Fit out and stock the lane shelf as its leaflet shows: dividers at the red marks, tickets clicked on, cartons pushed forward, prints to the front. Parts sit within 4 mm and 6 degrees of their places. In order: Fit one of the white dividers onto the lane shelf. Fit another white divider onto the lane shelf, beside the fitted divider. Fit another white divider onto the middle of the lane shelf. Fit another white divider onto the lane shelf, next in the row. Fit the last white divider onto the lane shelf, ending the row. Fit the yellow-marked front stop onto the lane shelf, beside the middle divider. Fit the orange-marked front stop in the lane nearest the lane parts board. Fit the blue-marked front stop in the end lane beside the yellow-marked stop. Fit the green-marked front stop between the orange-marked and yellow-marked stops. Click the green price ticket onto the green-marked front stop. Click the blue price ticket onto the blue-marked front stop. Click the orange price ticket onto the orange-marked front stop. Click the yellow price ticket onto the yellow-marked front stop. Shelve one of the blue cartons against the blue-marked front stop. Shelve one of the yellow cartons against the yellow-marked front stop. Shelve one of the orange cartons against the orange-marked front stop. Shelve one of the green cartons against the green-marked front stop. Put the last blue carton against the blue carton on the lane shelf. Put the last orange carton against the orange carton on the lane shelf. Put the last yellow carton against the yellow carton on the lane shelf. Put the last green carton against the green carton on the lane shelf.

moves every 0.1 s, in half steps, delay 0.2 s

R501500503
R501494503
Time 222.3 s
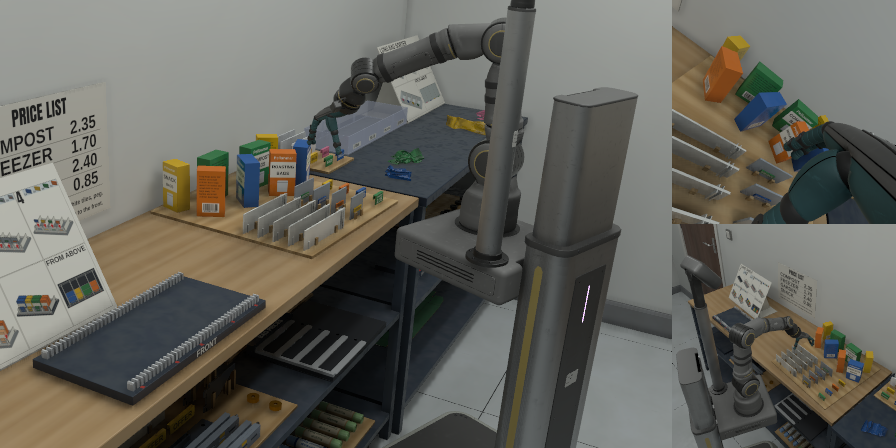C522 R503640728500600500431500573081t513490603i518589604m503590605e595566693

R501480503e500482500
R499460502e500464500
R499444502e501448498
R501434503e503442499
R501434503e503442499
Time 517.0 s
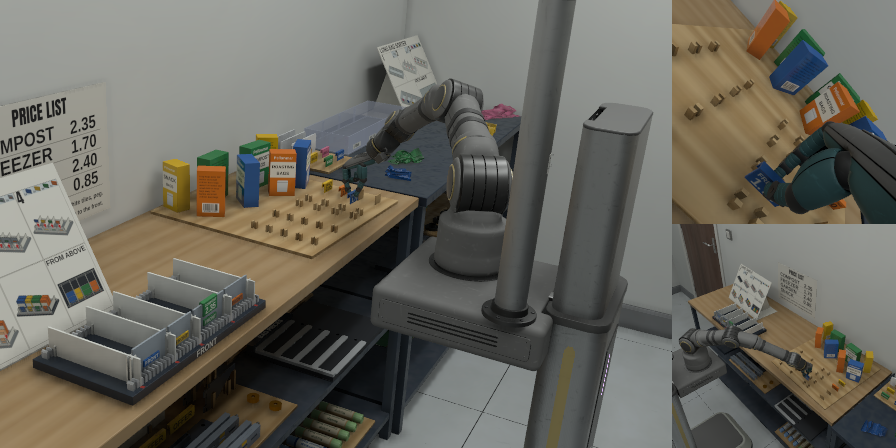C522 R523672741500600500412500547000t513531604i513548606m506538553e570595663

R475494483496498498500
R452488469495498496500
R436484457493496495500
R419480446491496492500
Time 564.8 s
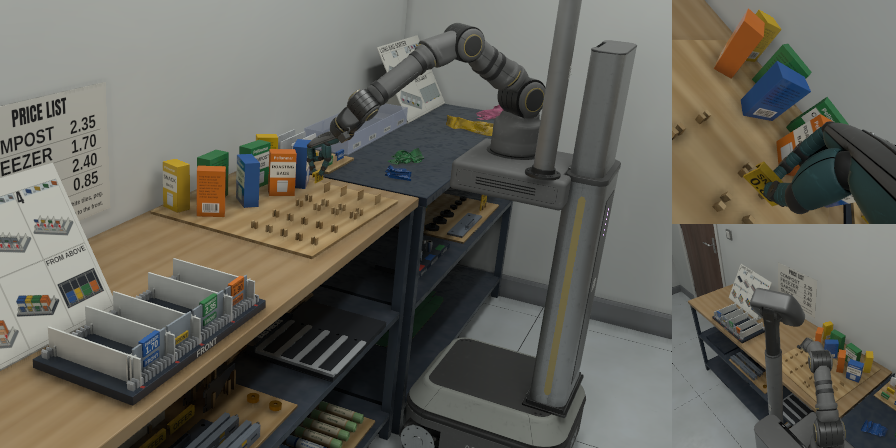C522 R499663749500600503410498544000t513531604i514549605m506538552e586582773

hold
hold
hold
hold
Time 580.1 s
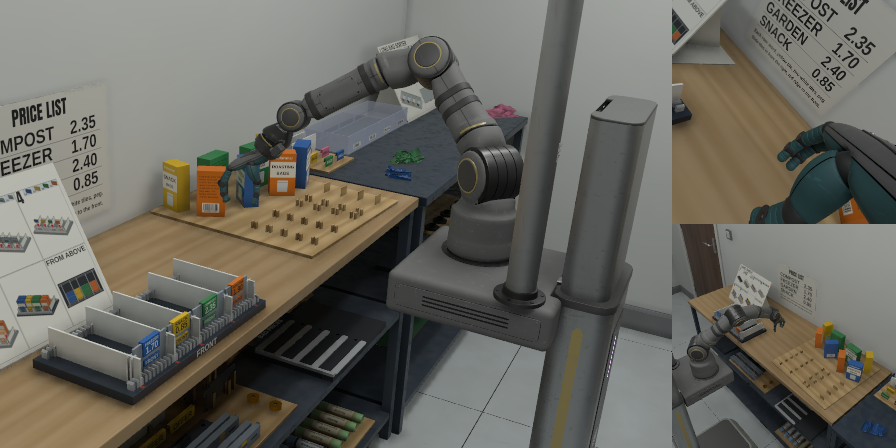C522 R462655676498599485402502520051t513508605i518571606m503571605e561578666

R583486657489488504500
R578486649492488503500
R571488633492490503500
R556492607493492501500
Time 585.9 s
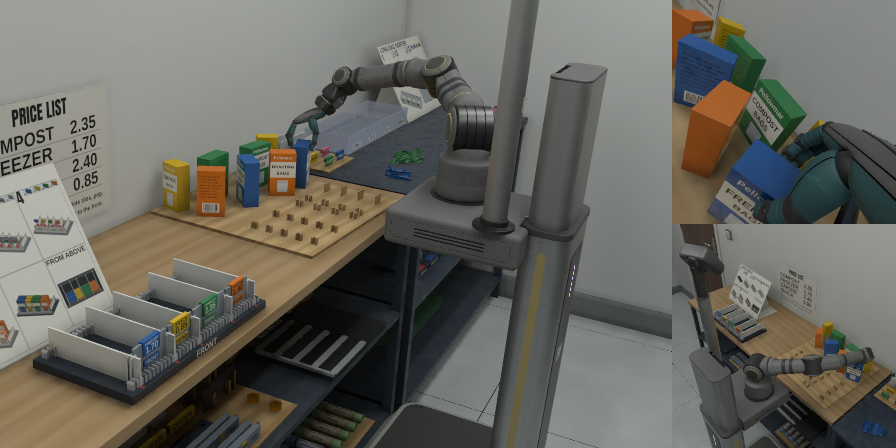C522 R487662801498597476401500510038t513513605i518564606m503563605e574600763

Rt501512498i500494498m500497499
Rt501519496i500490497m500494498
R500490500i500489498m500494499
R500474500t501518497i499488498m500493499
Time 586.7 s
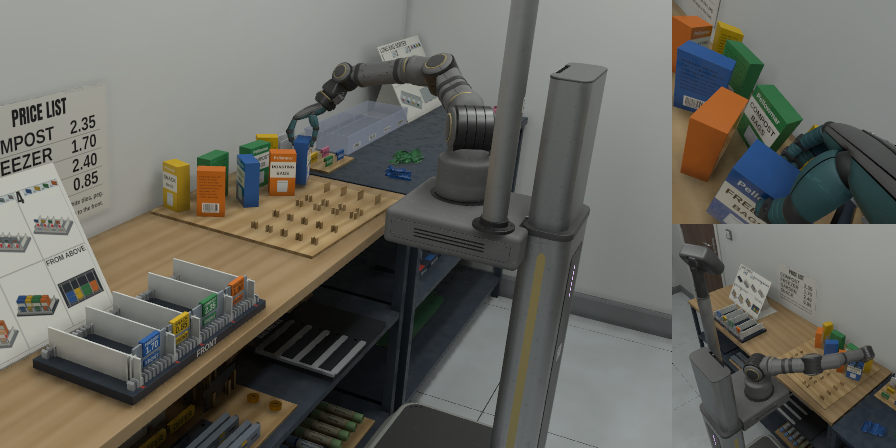C522 R487656801498597476401500510035t512515605i517562605m503562605e574598762

R508366497
R509368493
R511384494
R509410493
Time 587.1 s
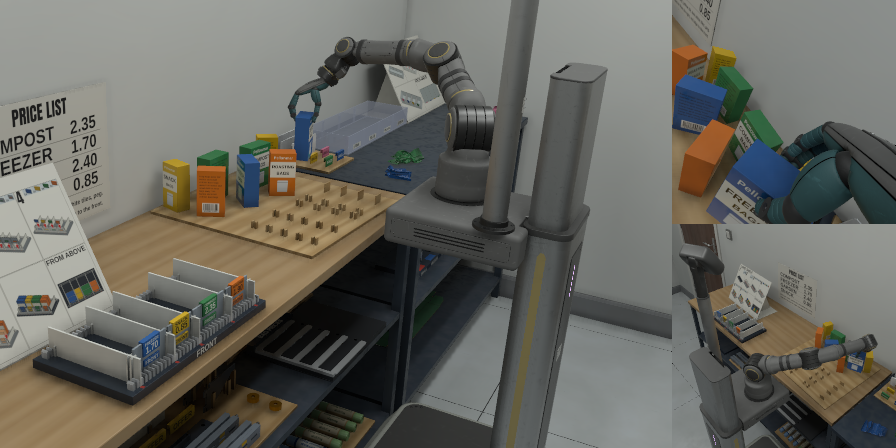C522 R488636801498597476401500510034t513515605i517562605m503562605e574589759

R506440496
R503466497
hold
hold
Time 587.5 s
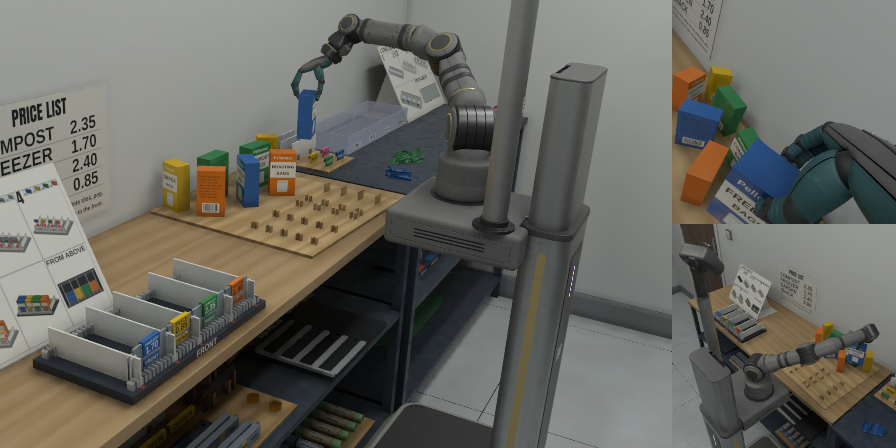C522 R490625800498597476401500510034t513515605i517562605m503562605e573585757

hold
hold
hold
B499505500
B496514500
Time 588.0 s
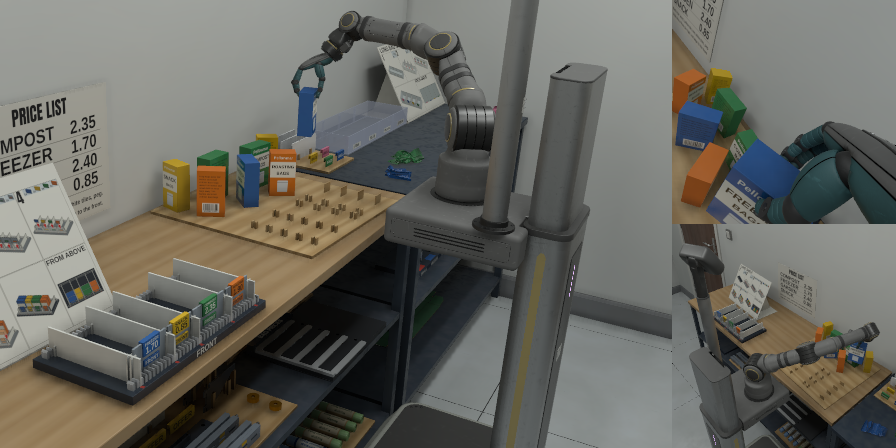C522 R490624800498597476401500510034t513515605i517562605m503562605e573585757

B492525500
B489536500
B487545500
Rt500518496 B485552500
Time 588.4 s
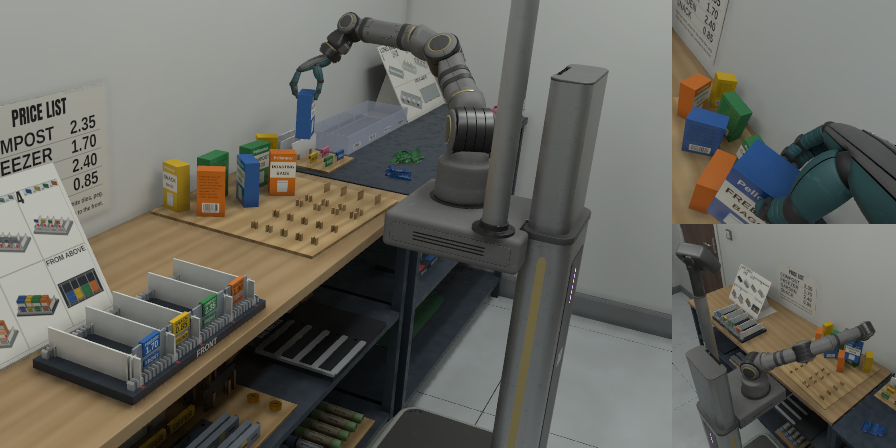C522 R488624790498597476401500510034t513515605i517562605m503562605e572585747

B483558500
B482563500
B481566501
B480566501
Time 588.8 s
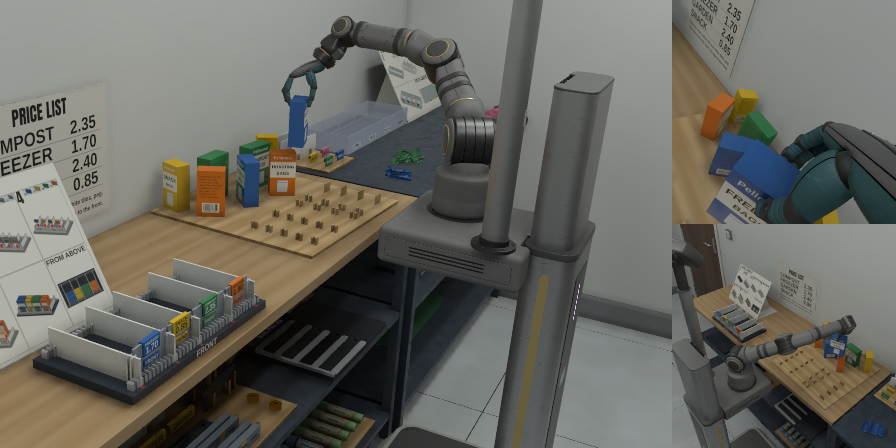C522 R484624766498597476401500510034t512515604i517562605m503563605e567585723

B480565500
B481563500
B483559500
B485553500
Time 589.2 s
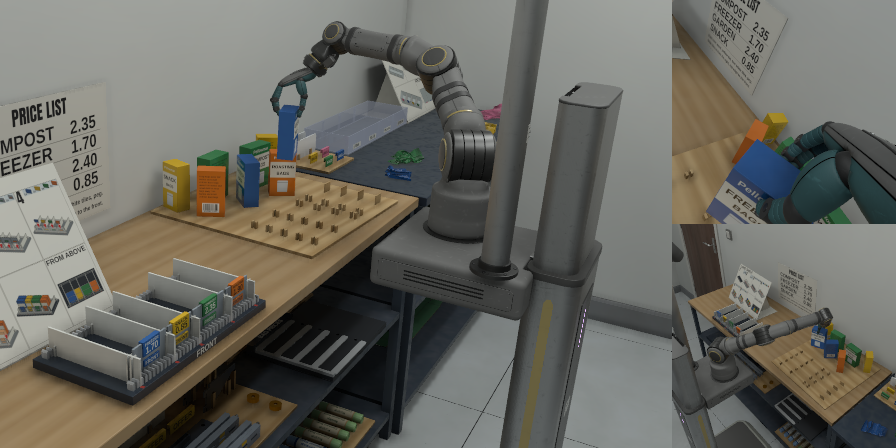C522 R479624737498597476401500510034t512515604i517562605m503563605e563585694

B487545500
B489536500
B492527500
B495516500
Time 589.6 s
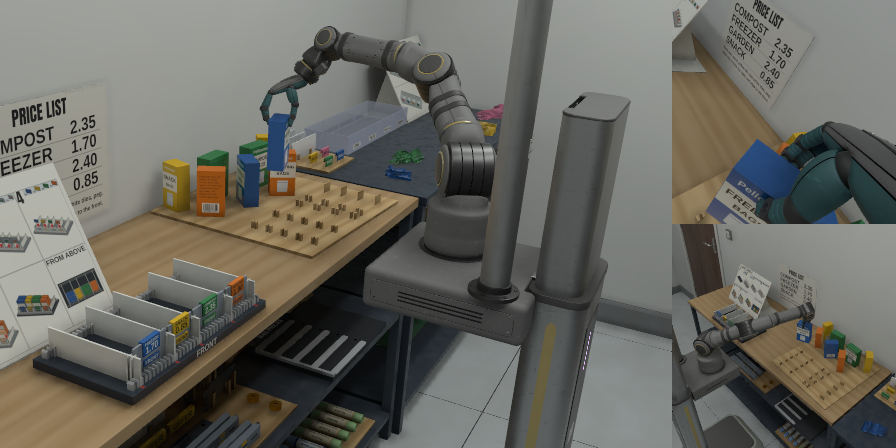C522 R475624716498597476401500510034t512515604i517562605m503563605e559585674

hold
hold
hold
hold
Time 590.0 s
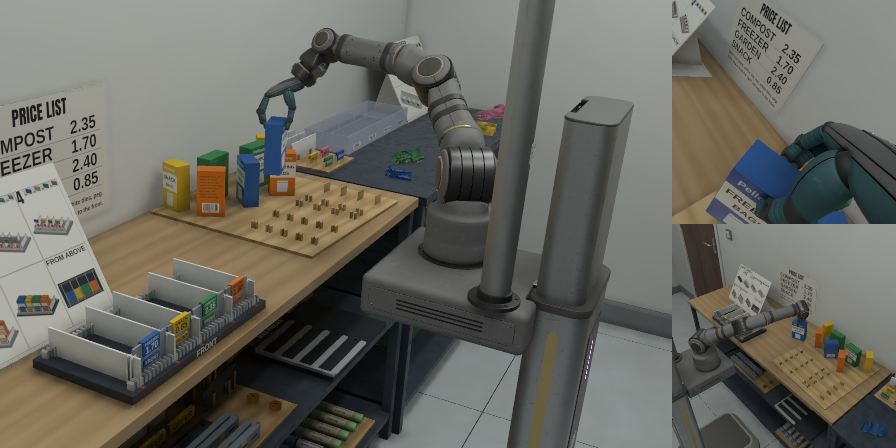C522 R475624713498597476401500510034t512515604i517562605m503563605e558585670

hold
hold
R496500485
R491502466500502500500
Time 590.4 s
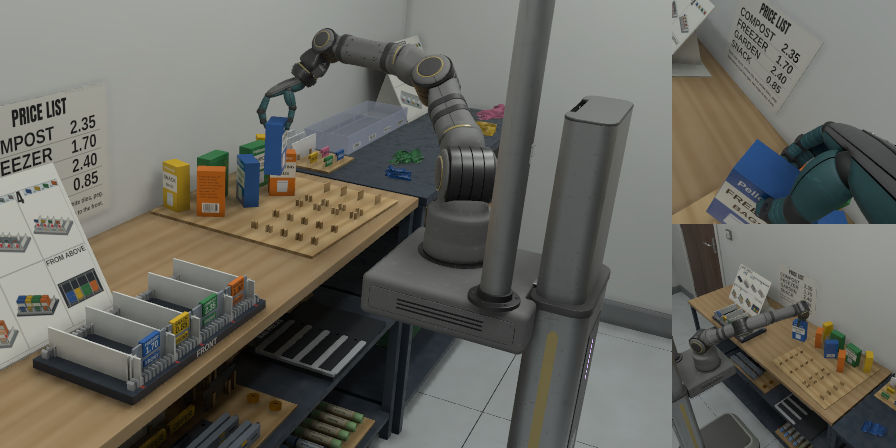C522 R475624713498597476401500510034t512515604i517562605m503563605e558585670

R484504436500504500500
R477506412500506500500
R470508387500508500500
R468510373500508500500
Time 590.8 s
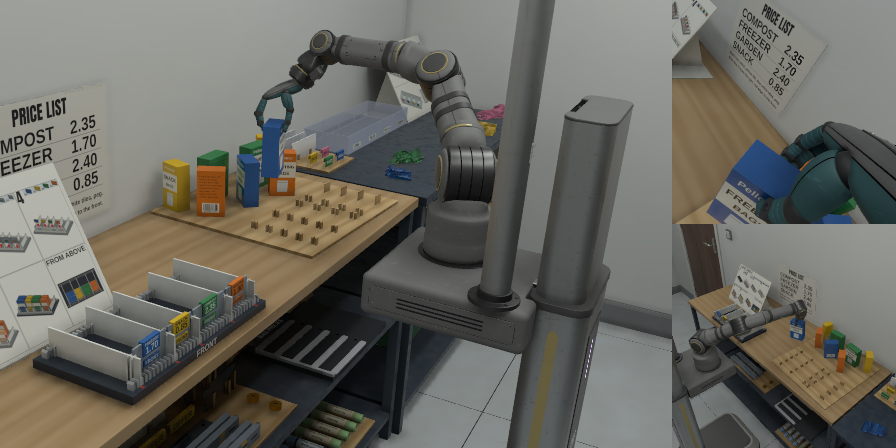C522 R473625705497597476401500512034t512515604i517562605m503563605e562581668

R465512363500508500500
R464512361500508500500
R464514361500508500500
R465512359498508499500t502517496m500493497e491452444
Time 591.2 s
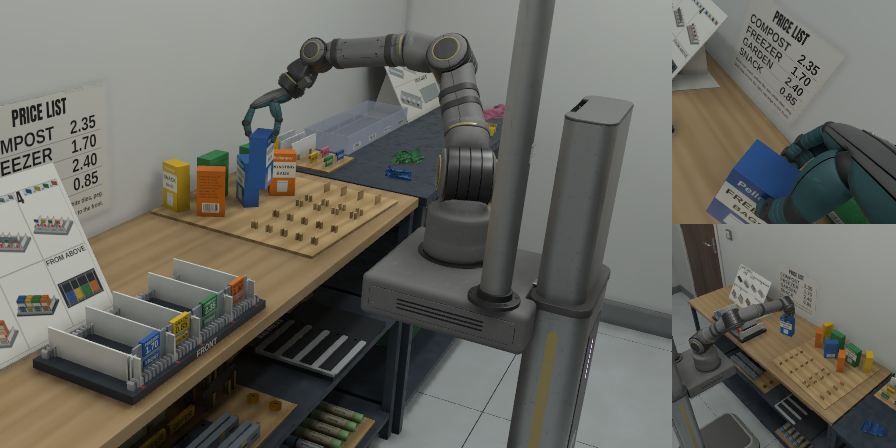C522 R467627685496597477401500516034t512515604i517562605m503563605e565571660

R465512359498508499500e484456441
R464512361500510500500e479458439
R464512361500510500500e473460432
R462512360499508502500e466462427
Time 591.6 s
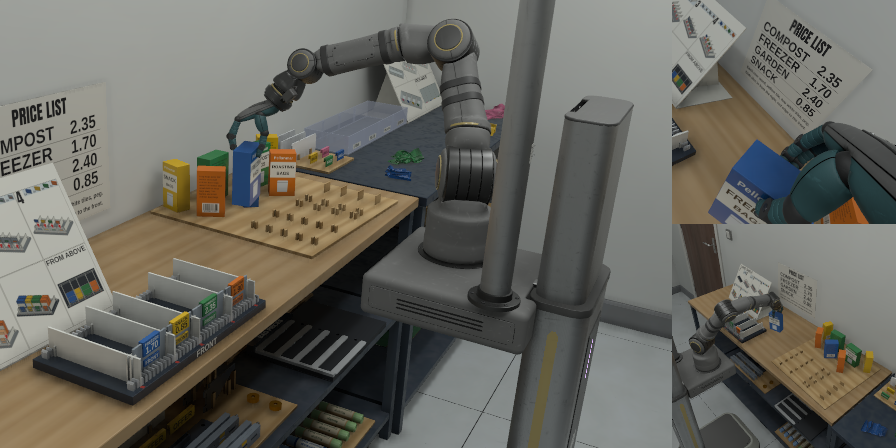C522 R461629663496597476402501521034t512515604i517562605m503562604e562563651

R462512360499508502500e462468425
R464510361499508502500
R464510361500508500500
R464510361500508500500
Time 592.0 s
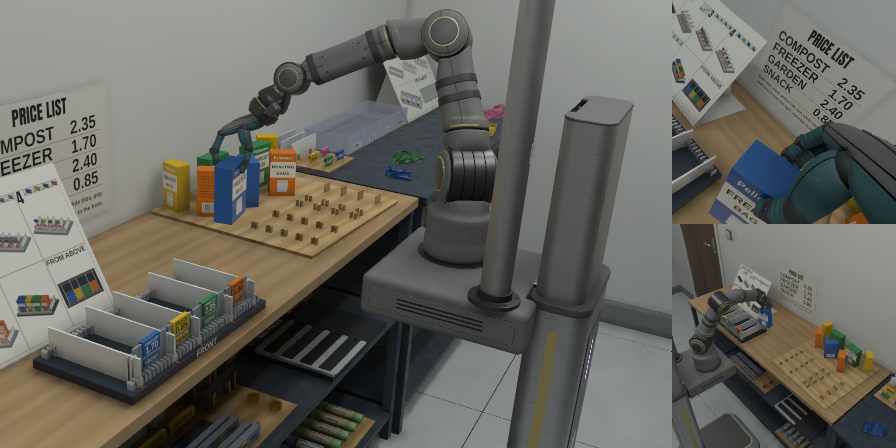C522 R455631641494597477403500525034t512515604i517562605m503562604e557558640

R464510361500508500500
R464508361499508502500
R464508361499510502500
R465508359499510502500
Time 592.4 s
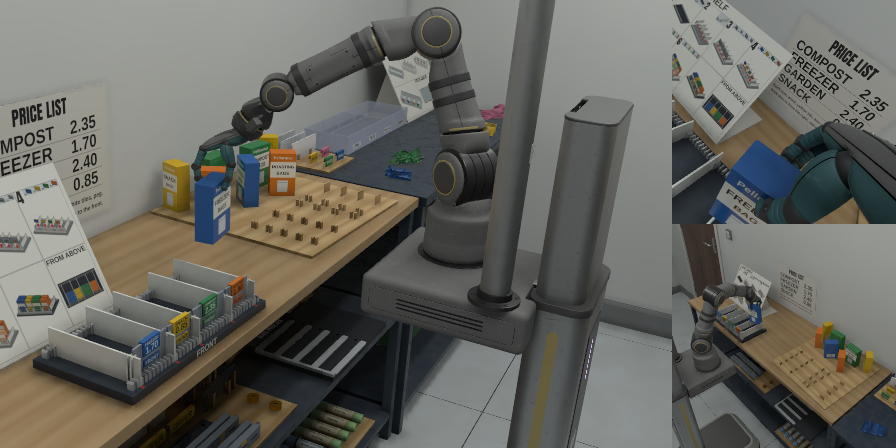C522 R449633620493597477404501530034t512515604i517562605m503562604e550556629

R463510358500510500500
R463510358500508500500
R463510358500508500500
R465510359499508502500e439532450
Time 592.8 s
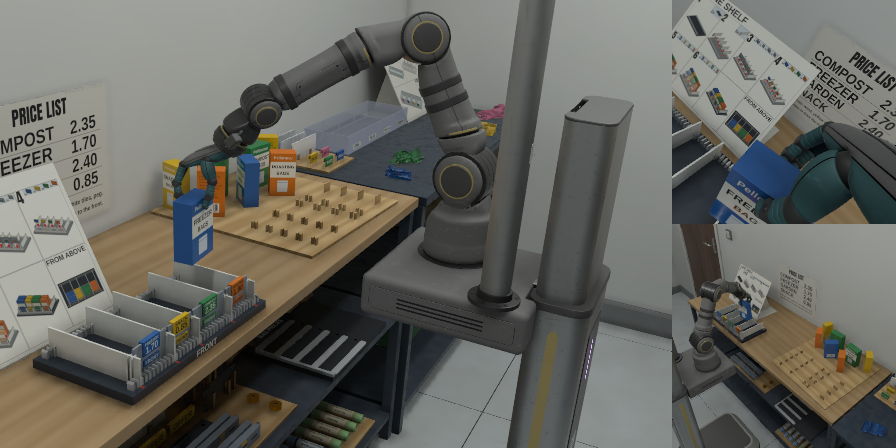C522 R443635598493597477406501534034t512515604i517562605m503562604e542558620

R465510359499508502500e438538447
R467510359499508502500e438544443
R464510361499510502500e436552436
R466512361
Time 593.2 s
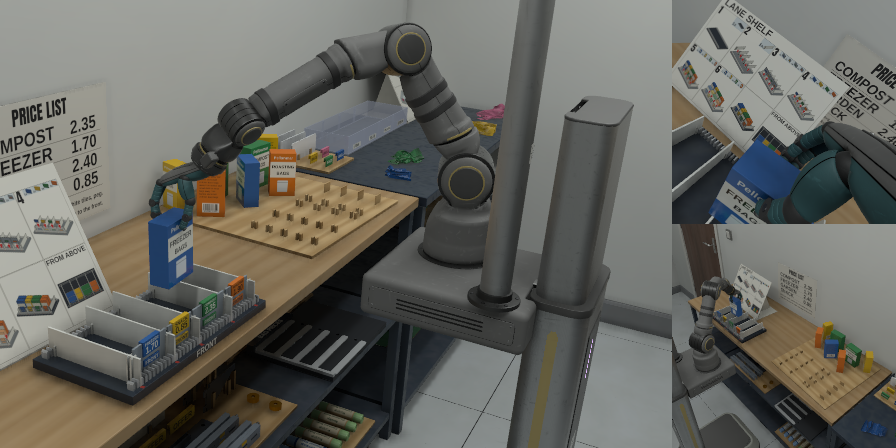C522 R437636576492597478408501538034t512515604i517562605m503562604e532563612

R467510368499508502500
R472510382499508502500
R477506405
R483504432
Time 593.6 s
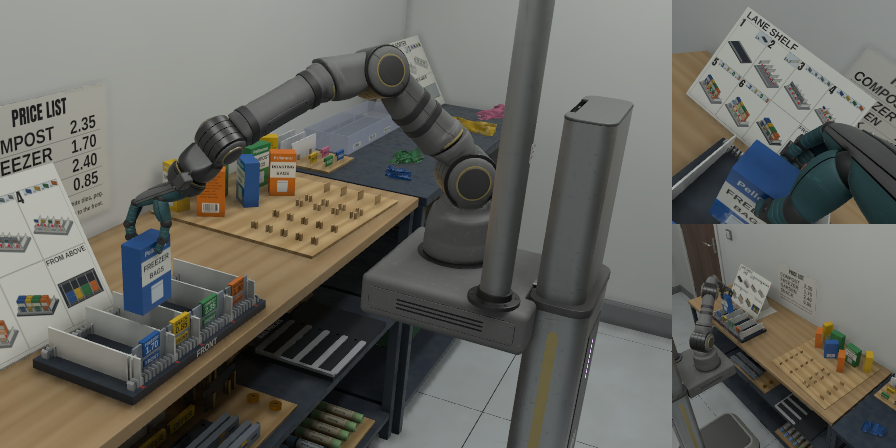C522 R432638555490597478409501542034t512515604i517562605m503562604e523572601

R491502459499502502500
hold
hold
hold
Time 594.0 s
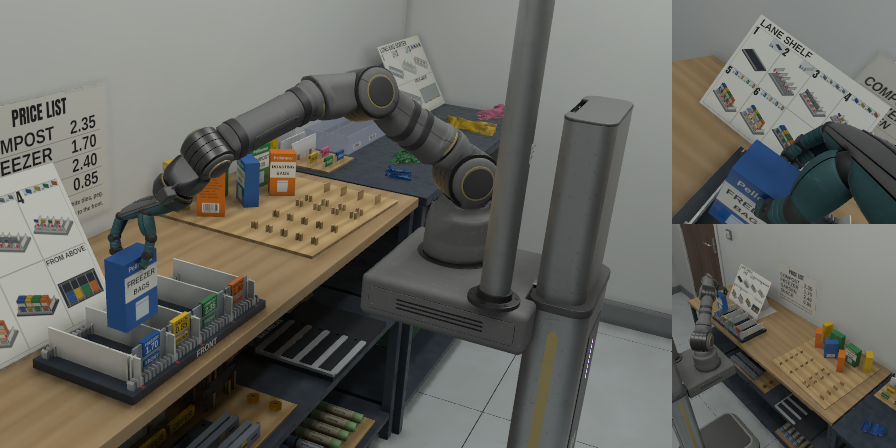C522 R430639546490597478410500544034t512515604i517562605m503562604e520578595

R499498502500500500500
hold
hold
Rt500518496m501494499
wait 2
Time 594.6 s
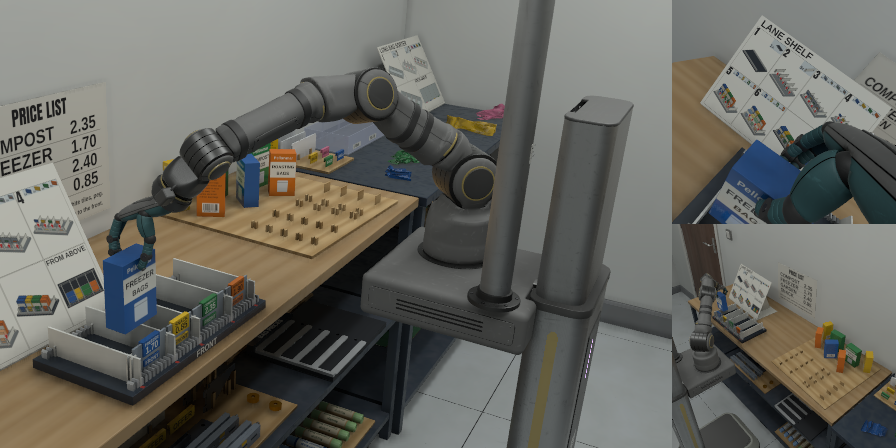C522 R430639546489597478410500544034t512515604i517562605m503562604e520579595

R501498503
R502498505
hold
hold
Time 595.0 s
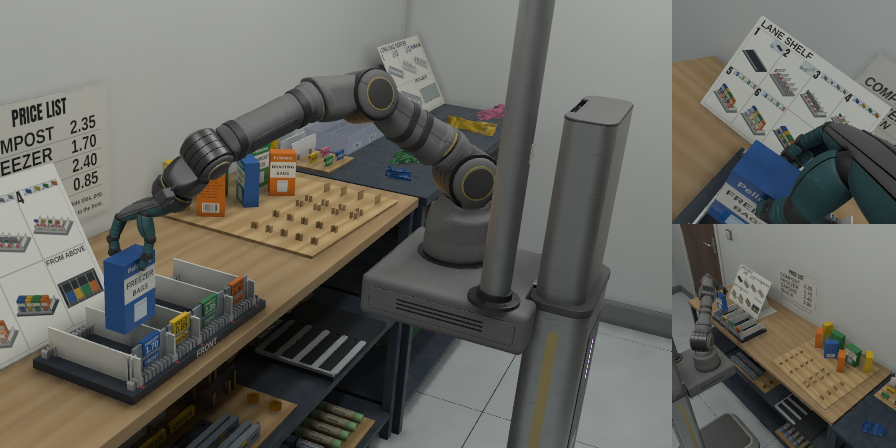C522 R430639546489597478410500544034t511515604i517562605m503563605e520578595

hold
hold
R500510500498502499500
R500522500496504498500
R500532500t503518496i500489498
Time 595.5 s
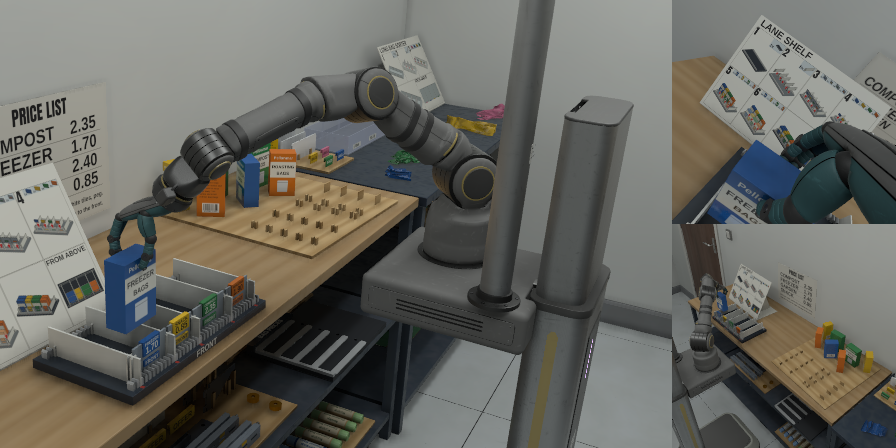C522 R430639546489597478410500544034t511515604i517562605m503563605e520578595

R500532500498504499500
R502530501
R502532501
R502540501
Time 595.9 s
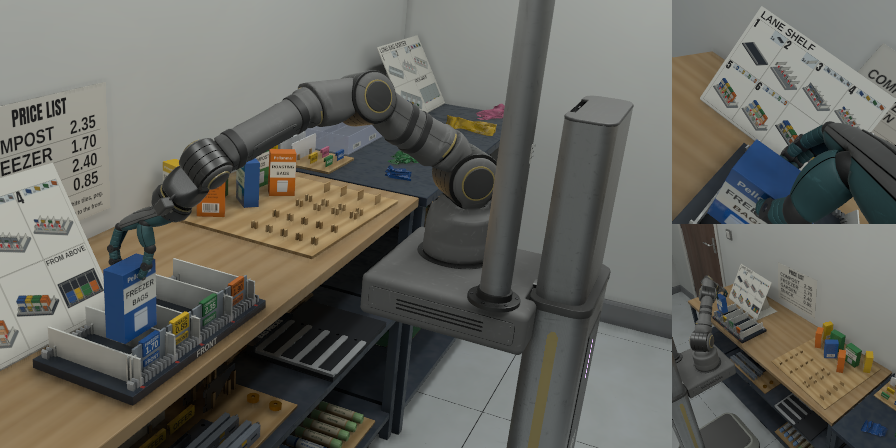C522 R430644546490597477411501546034t513515604i517562606m503563605e519580594

R501550503
R501554503
R501554503
R504544500
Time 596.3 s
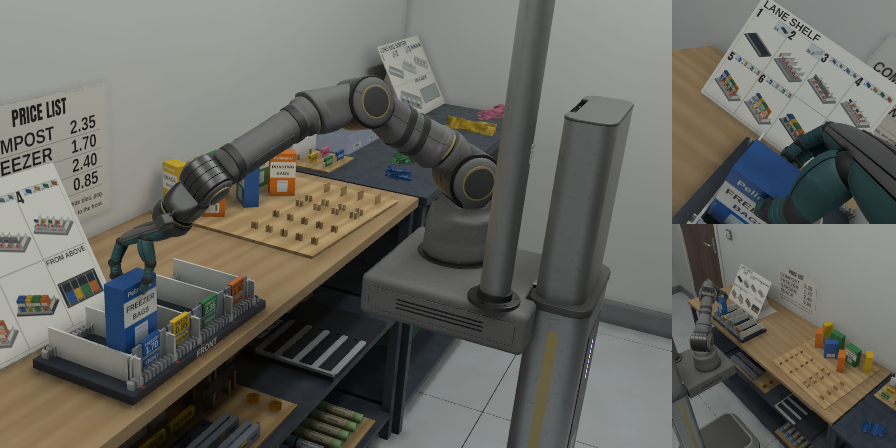C522 R430652546490597477411501546034t513515604i517562606m503563605e518582593

R506534501
R507522499
R507514499
R504508500
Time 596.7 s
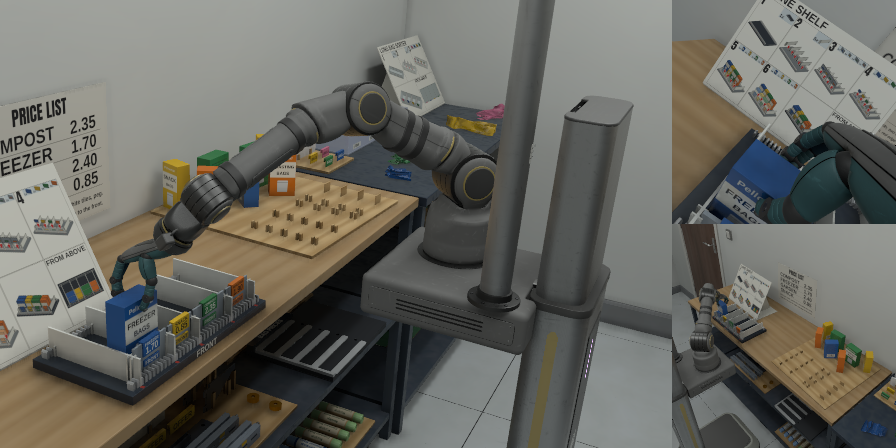C522 R430658546490597477411501546034t513515604i517562606m503563605e517584592

hold
hold
hold
Rt501513498i500491499m500495499
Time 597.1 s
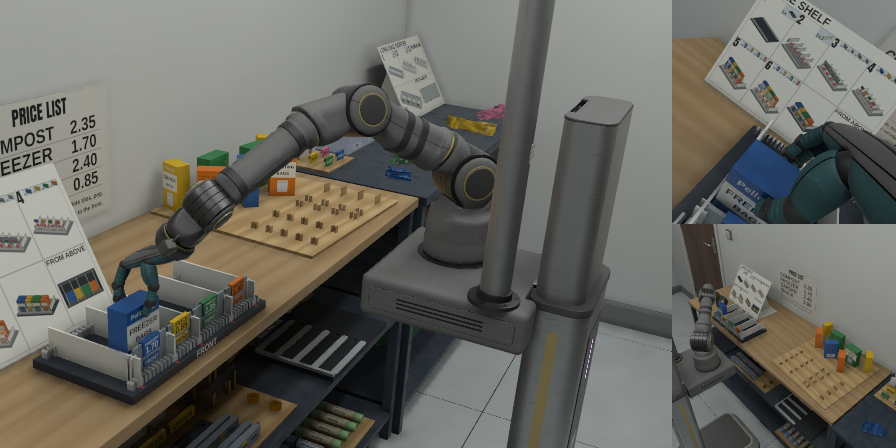C522 R431659545489597477411501546036t513514605i518562606m503563605e517584592

Rt500505500i500497500m500498500
Rt500499500i500501500m500501500
Rt500499500
Rt500499500i500502500m500502500
Rt500498500i500502500m500503500
Rt500495500i500507500m500506500
Rt500494500i500507500m500506500
Rt500496500
hold
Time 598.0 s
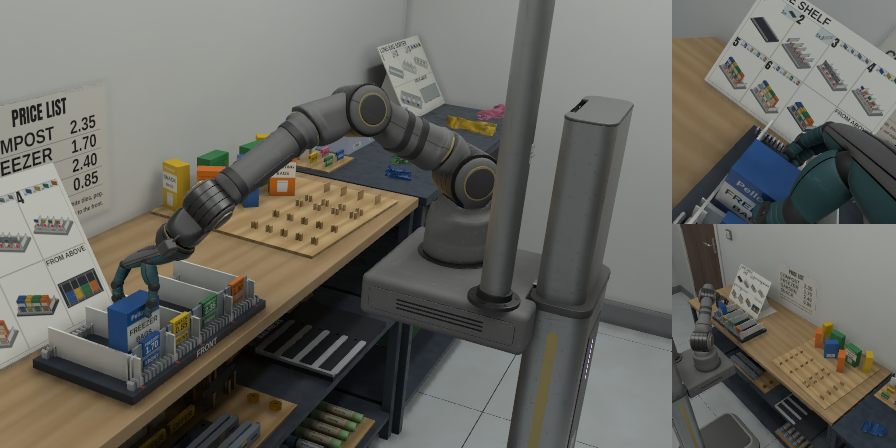C522 R431659545490597477411501546048t513509605i518569606m503569605e517584592

R502496501
R502488501
R502476501
R501462503
R501450503
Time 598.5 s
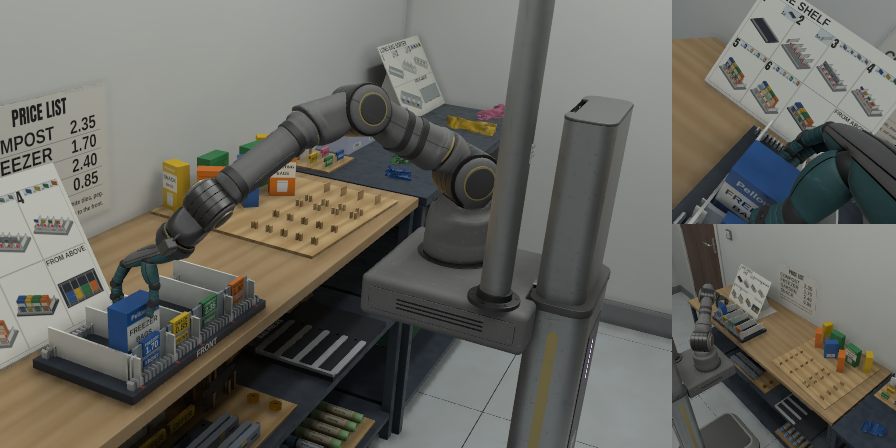C522 R431658545490597477411501546051t512507605i518571606m503571605e518584592

R499448502
R499454502
R499468502
hold
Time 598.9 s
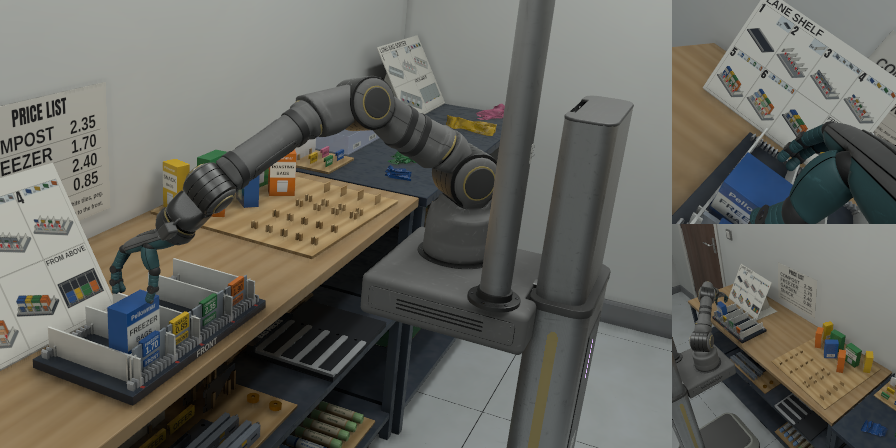C522 R431651545489597477411501546051t512507605i518571606m503571605e519581593

R501492503
hold
hold
hold
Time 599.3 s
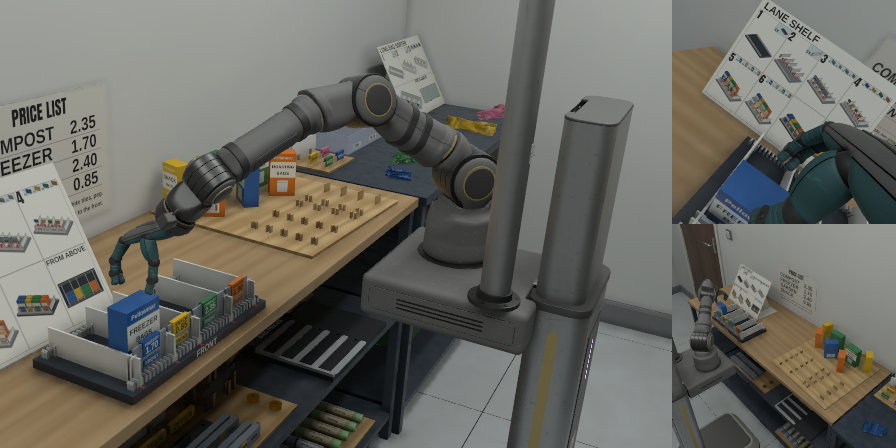C522 R431649545489597477411501546051t512507605i518571606m503571605e519580593

B501495500
B503487500
B506477500
R501498507498500499500 B509468500
R500498504 B511460500
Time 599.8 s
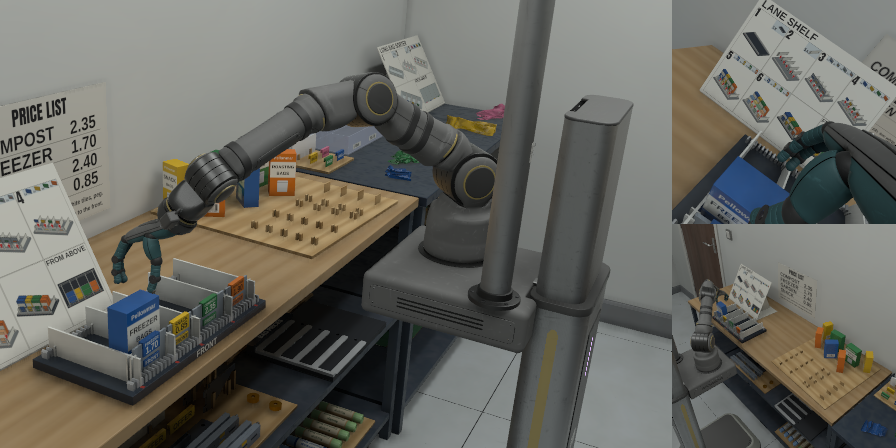C522 R432649550489597477411501546051t512507605i518571606m503571605e521580598

B513452500
B514445501
B516440501
B517436500
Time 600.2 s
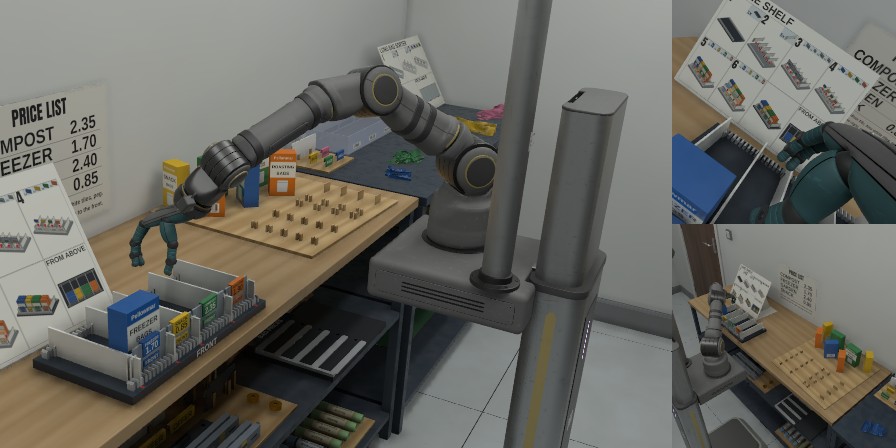C522 R436649570490597477411502546051t512507605i518571606m503571605e524580618

B518433500
B518431500
B518431500
B518433500
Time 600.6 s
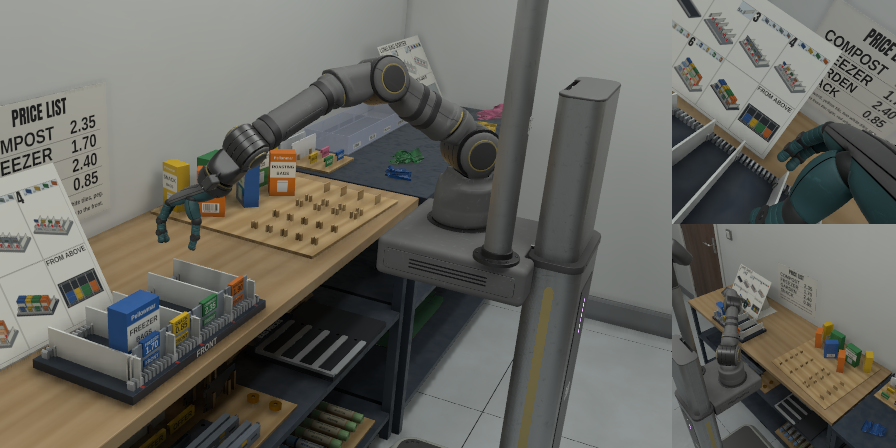C522 R442649598490597477411502546051t512507605i518571606m503571605e530580646

B517436501
R500500500 B516440501
B514446500
B512452500
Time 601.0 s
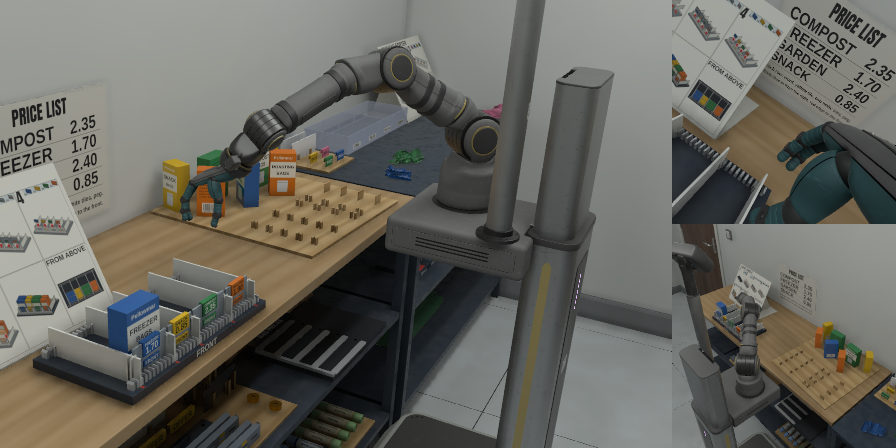C522 R447649626490597477411502546051t512507605i518571606m503571605e535580674

B511460500
B509468500
B506477500
B503486500
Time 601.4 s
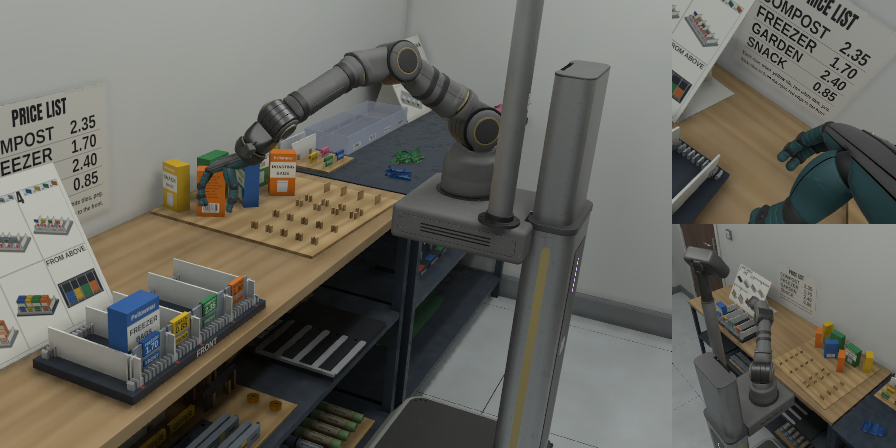C522 R451649644490597477411502546051t512507605i518571606m503571605e539580692

hold
hold
hold
hold
